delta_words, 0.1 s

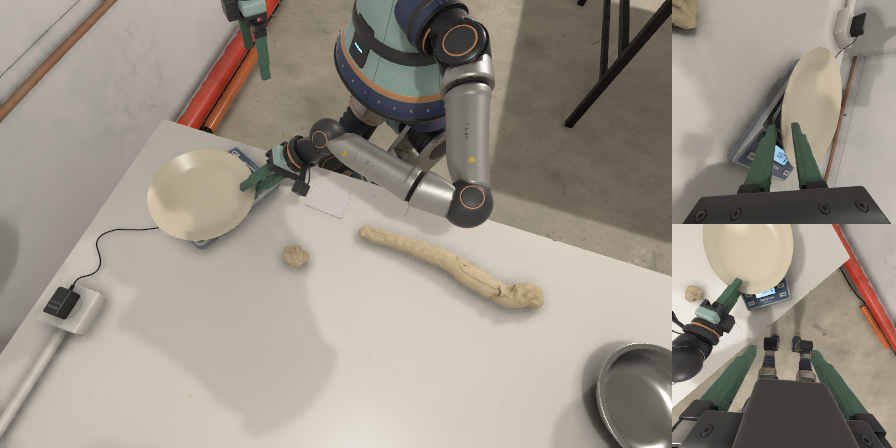R -130 563 630, 0 100 0, -44 0 90, 80. L -155 769 460, -72 69 -10, -68 -73 -12, 21. Camera 835, 4 90 44, 100 -4 0

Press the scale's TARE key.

R left 1 down 2 tipaway 0 close 7 L right 0
